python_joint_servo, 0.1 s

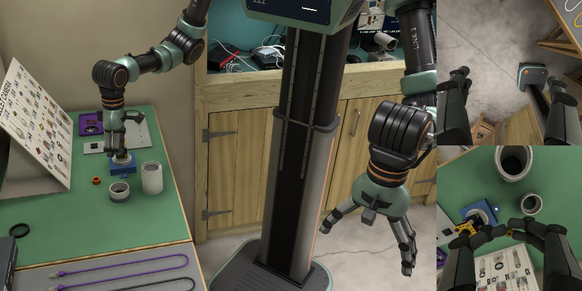R joints -3 21 101 21 -95 -28, 407 -339 952, 3 1 -100, 85 52 3, 3, tips 0 -12 130, 12 6 129, -12 10 131. L joints 18 27 96 29 -114 93, 489 383 1088, 0 0 -100, 0 -100 0, 126, tips 0 75 145, 12 -74 147, -12 -74 147. Torso joints 931. Base. Camera 1090 475 1627, -70 -48 -53, -58 82 3
right.servo_j([-0.060, 0.362, 1.756, 0.369, -1.656, -0.481])
right.gripper.move(0.003)
right.move_thumb(0.000, -0.012, 0.130)
right.move_index(0.012, 0.006, 0.129)
right.move_middle(-0.012, 0.010, 0.131)
left.servo_j([0.321, 0.478, 1.684, 0.499, -1.992, 1.628])
left.gripper.move(0.126)
left.move_thumb(0.000, 0.075, 0.145)
left.move_index(0.012, -0.074, 0.147)
left.move_middle(-0.012, -0.074, 0.147)
torso.move(0.931)
base.move(0.000, 0.000, 0.000)

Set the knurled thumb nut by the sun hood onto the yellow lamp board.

right.servo_j([-0.194, 0.497, 1.865, 0.502, -1.616, -0.568])
right.gripper.move(0.000)
right.move_thumb(0.000, -0.009, 0.128)
right.move_middle(-0.012, 0.005, 0.129)
left.servo_j([0.321, 0.476, 1.684, 0.497, -1.992, 1.627])
